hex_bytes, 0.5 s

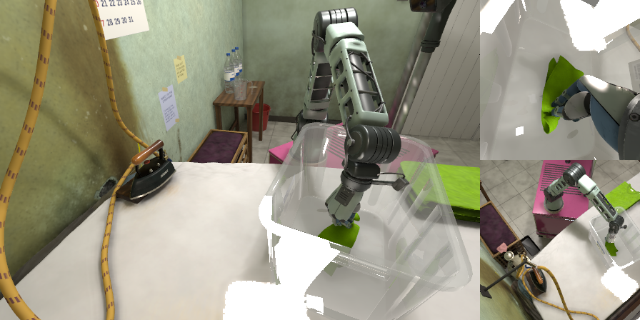R 259 480 408, 35 91 22, -77 42 -49, 0, tips 12 35 105, 18 44 106, 2 43 106, -11 38 102, -23 40 92. Camera 1327, -2 57 82, 100 3 0

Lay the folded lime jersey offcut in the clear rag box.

7C471F84D8387EB7D0FFF800800800800800800800800800800800800800800800
